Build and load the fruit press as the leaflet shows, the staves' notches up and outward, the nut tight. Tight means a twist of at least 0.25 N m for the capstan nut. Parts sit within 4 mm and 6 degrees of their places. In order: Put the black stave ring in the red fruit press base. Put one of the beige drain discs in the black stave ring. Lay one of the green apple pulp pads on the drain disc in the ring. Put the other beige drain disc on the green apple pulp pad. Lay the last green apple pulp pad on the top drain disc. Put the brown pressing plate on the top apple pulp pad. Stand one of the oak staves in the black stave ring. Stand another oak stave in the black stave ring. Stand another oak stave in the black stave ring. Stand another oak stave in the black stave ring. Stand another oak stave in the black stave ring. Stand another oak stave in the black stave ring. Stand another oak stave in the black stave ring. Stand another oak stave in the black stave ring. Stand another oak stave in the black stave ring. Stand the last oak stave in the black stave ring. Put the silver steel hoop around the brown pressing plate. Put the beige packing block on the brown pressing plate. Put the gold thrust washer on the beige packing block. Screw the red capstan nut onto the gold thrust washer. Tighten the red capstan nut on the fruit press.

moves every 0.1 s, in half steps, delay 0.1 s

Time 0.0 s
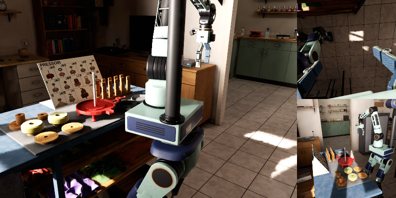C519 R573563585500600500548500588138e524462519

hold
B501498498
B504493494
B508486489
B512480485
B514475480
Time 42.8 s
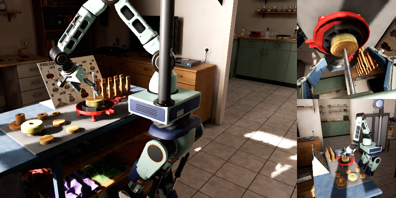C519 R419596566527577558409500542118e459478537

R411510420500476500500
R411514420500476500500
R409512418500474500500
R409512418501474502500
R408514416501474502503
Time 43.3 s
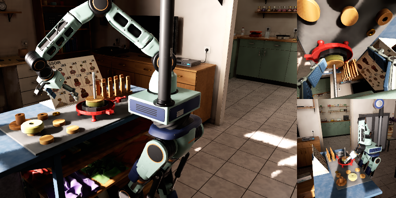C519 R394599544514577563402501521118e449489528

R408514416501476502503
R409514418501476502500
R411512420501474502500
R422514429501478502500
R447526454501484502500
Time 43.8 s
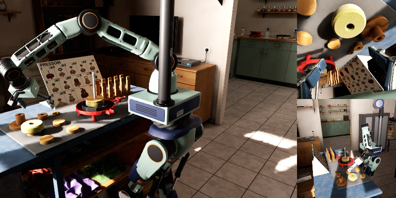C519 R370602521500576564400501499121e439506515

R477534481
R491522498499496502500
hold
R500500500
hold
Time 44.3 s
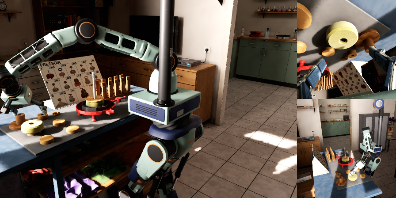C519 R364607517496577564400500493121e437515510

R500504500
R500522500
R500542500
R500554500
R500554500
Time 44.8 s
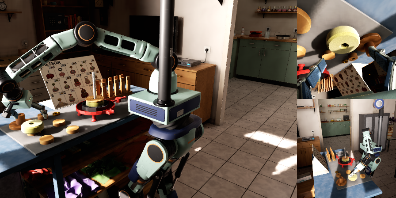C519 R364613517496577564400500493121e436517510

R500544500
R500534500
R500518500
hold
hold
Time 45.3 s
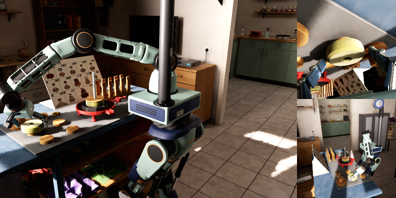C519 R365623517496577564400500493121e434524508

R500498500500500500463
R500500500
hold
hold
hold
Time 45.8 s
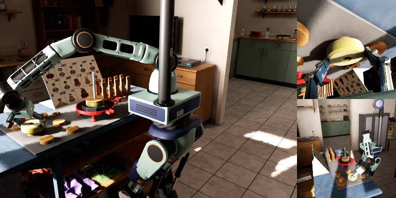C519 R365623517496577564400500493099e434524508

hold
hold
hold
R500480500
R500454500
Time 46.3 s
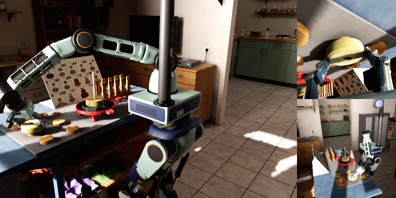C519 R365622517496577564400500493098e434524508

R503426503
R511410510500504500500
R523398523500508500500
R536400536500510500500
R552410550502514499500
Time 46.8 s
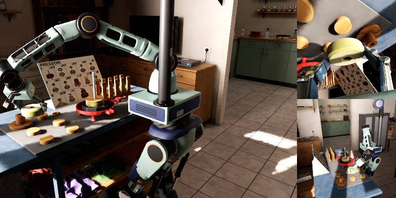C519 R368600520497577564400499496098e439509512

R563424560501516498500
R571434568501518498500
R577444573499520498500
R577450575499522498500
R575450575501522498500
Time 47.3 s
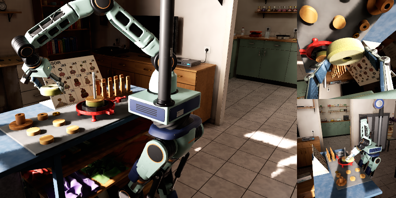C519 R386581538507577563401500511098e451487523

R577448575501520498500
R579448574502520499500
R579448574500522500500
R575448574499520498500
R575450574499520498500
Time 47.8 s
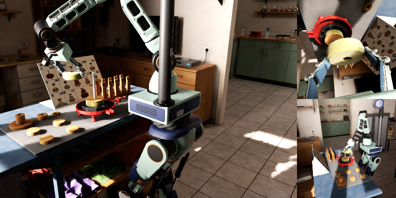C519 R408567558519577561405499530098e468472532

R575452574501520498500
R574460570501520498500
R563476560502518499500
R536506536
R514526513
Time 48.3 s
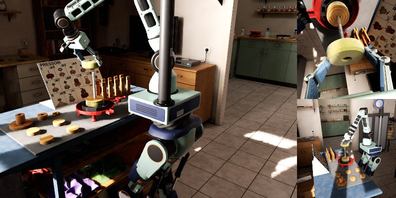C519 R426558577529577557411499545098e484464537

R500524500
hold
hold
hold
R498508501
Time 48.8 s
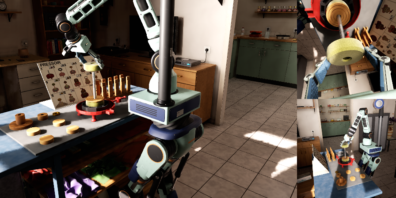C519 R427562577529577557411500546098e483464538

R498516501
R498520501
R500522500
R500522500
R500526500
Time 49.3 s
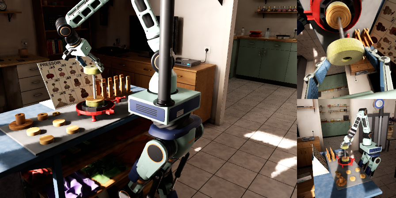C519 R427567577529576558411500546098e480465538

R499538498
R500556500
R500570500
R498576499
R499580498
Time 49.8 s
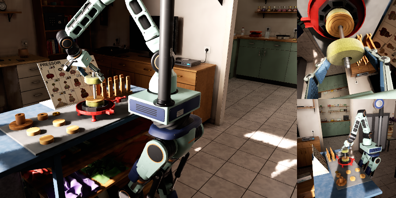C519 R427582577529576558411500546098e473469539

R500580500
R500564500
R500548500
R500536500
R499528498
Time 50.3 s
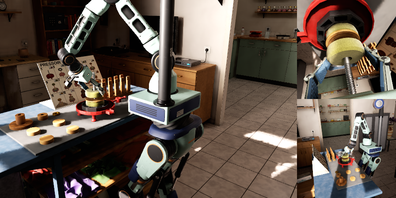C519 R427600577529576558411500546098e461477540

R499514498
hold
hold
R500502500500500500520
hold
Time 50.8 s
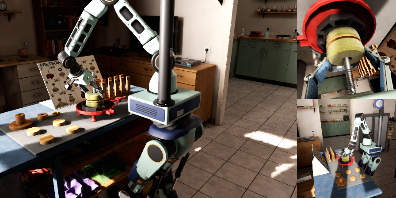C519 R427603577529576557411500546098e459479540

hold
hold
hold
hold
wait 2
R495482487
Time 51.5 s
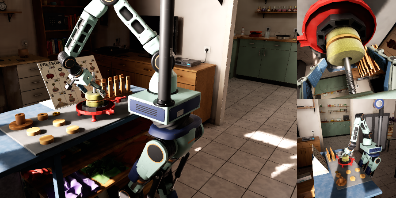C519 R427603577529576557411500546118e459479540

R487466474
R483456467
R479454466
R456464466500492500500
R429480465500482500460
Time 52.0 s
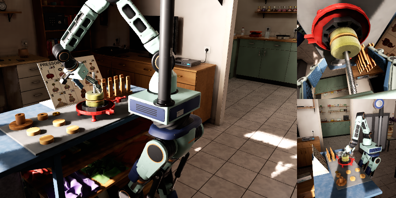C519 R422593570529577557411500545118e462476538

R405500461499476498460
R394512457500472500460
R387516453501468502461
R389514454502470501500
R387514455501470502500
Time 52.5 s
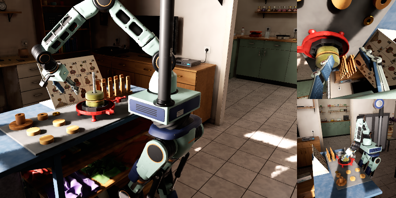C519 R395594558514577563402500521070e453484533

R387516455500468500500
R387514453501466502500
R387514453501468502500
R387514453501468502500
R385516453499468502500
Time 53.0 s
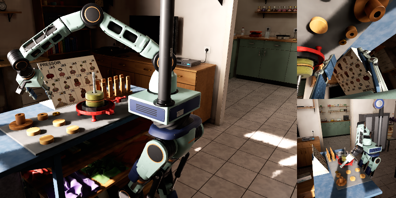C519 R364598546497577564400501494066e441500526

R391516456499470504500
R403516461501472504500
R438526475501480502500
R473532491501490502500
R491522498
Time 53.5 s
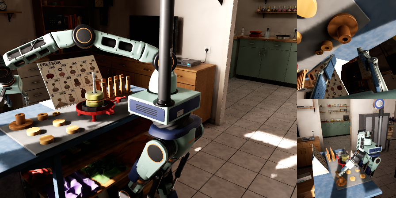C519 R341604536483577562404501472066e432521519

hold
hold
hold
R498524501
R498546501
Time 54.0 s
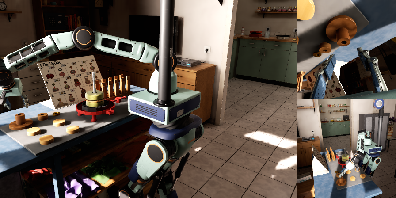C519 R340606536482577562404500471066e432522519

R498558501
R498556501
R500550500
R500536500
R500520500
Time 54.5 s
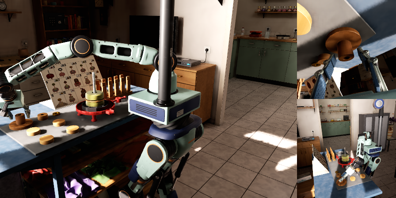C519 R340620536482577562404501471066e430531518

hold
hold
R500498500500500500460
hold
hold
hold
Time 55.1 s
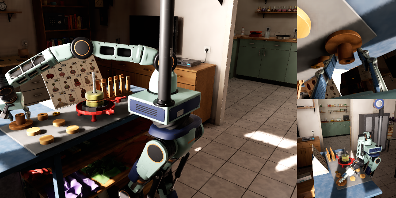C519 R340622536482577562404500471060e430533518

hold
hold
hold
hold
hold
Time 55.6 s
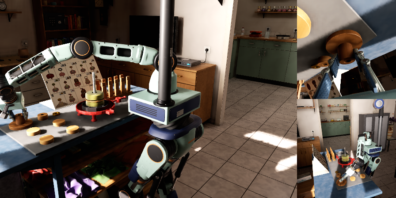C519 R340622536482577562404500471042e430533518

hold
R500478500
R504452501
R521426509498506501500e511432520
R542416520500512500500e520414528
R566420532500518500500e530404527
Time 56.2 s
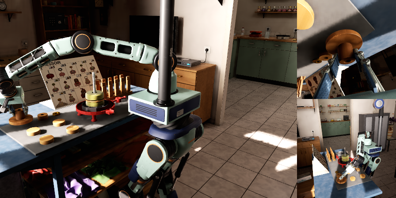C519 R342612537482577562404500473042e431524519

R587426539499522498500
R594428544499524498500
R595428546499526498500
R594430544499528498500
R594430544501528498500
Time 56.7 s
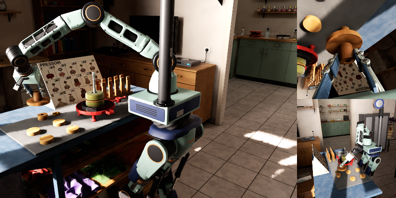C519 R364591547493577564400499491042e443497527

R596428543501526498500
R596430543499526498500
R596428545499526498500
R596428545499526498500
R594430542501526498500
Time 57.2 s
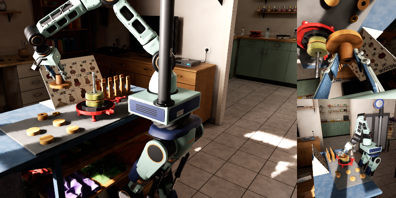C519 R390572559508577563401499514042e460477534

R594430542501526498500
R596428543499528498500
R594434544499526498500
R587458541499524498500
R573488533499520498500
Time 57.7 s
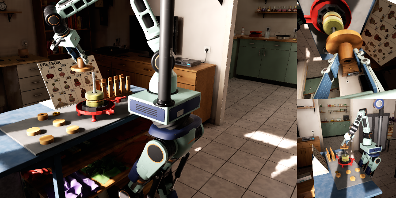C519 R416553571523577560407499537042e481465537

R542518518501512498500
R514534507
R498526501
R498510499
hold
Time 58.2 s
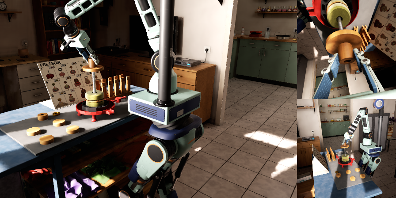C519 R426556576529576557411500546042e484464538

hold
hold
hold
R502508501
R502516501
